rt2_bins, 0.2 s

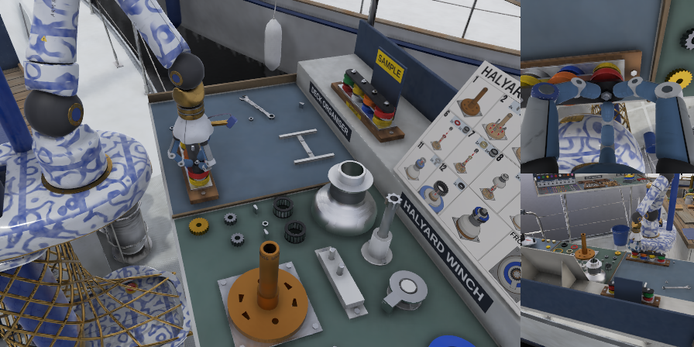R 334 -74 934, 0 0 -100, -65 -76 0, 20, tips 0 -18 133, 16 8 133, -15 9 133. Base. Camera 178 -838 1577, 29 69 -66, 92 -38 1

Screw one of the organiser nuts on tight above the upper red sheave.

0 128 128 128 128 128 210 218 128 128 128 127 128 128 128 128 128 128 128 128
